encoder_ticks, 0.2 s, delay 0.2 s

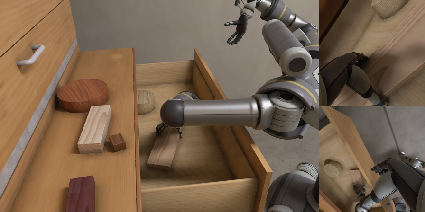R joints 149 72 -73 100 -58 89 -29, 678 -259 378, 38 88 -29, -13 -26 -96, 81, tips 13 -11 103, 18 85 105, 3 90 105, -10 90 102, -24 88 86. L joints -43 138 61 115 43 -81 109, 708 190 14, -2 11 -99, -90 -43 -3, 81, tips 12 12 102, 18 -97 99, 3 -96 102, -11 -96 99, -24 -88 86. Torso joints 69. Camera 77 968 796, 56 -64 -53, -77 -64 -5
3740,2862,1214,3189,1385,3058,1723,81,13,-11,103,18,85,105,3,90,105,-10,90,102,-24,88,86,1553,3615,2747,3355,2539,1128,3289,81,12,12,102,18,-97,99,3,-96,102,-11,-96,99,-24,-88,86,69

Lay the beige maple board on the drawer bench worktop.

3740,2863,1214,3190,1386,3058,1723,81,13,-10,104,18,89,104,3,90,106,-10,90,102,-24,88,86,1569,3613,2753,3362,2558,1117,3283,81,13,-12,105,18,-81,105,3,-83,104,-10,-88,102,-24,-89,86,69
